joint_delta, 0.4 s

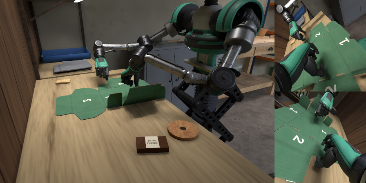R joints 54 27 -31 57 85 -88 -79, 569 -185 872, -1 14 -99, 4 99 14, 28, tips 16 17 107, 16 77 108, 6 44 74, -10 40 66, -21 39 60. L joints 42 25 -38 95 67 -82 -41, 473 35 886, -1 0 -100, -12 99 0, 27, tips 16 -18 107, 16 -76 107, 6 -43 74, -10 -40 66, -21 -39 60. Torso joints 277. Base. Camera 740 833 1241, -31 -86 -40, -94 34 -1

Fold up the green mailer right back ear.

R505468490418483529440501t501500501i500501501m500500500r500500499l501500499 L466491482455480554453500t500500500i499500500m500500500l501500499 B500500500
